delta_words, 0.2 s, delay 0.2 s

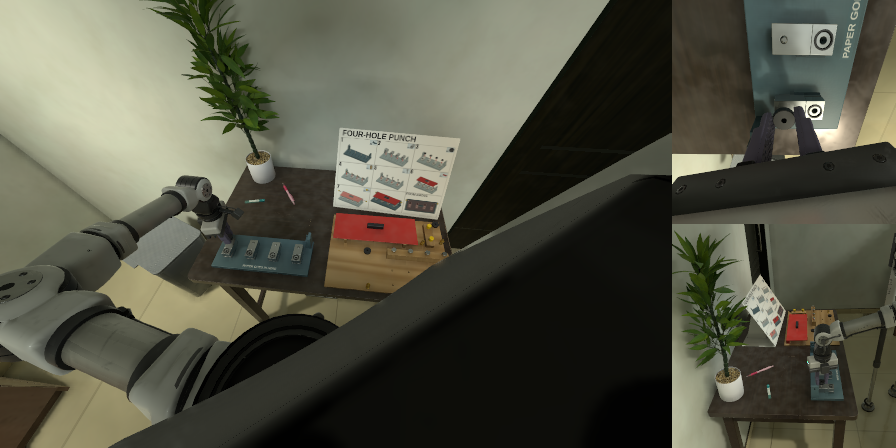R -367 633 424, 0 100 0, 13 0 -99, 25. Camera 702, 0 80 60, 100 0 0

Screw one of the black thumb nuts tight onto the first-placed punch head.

R down 8 close 8
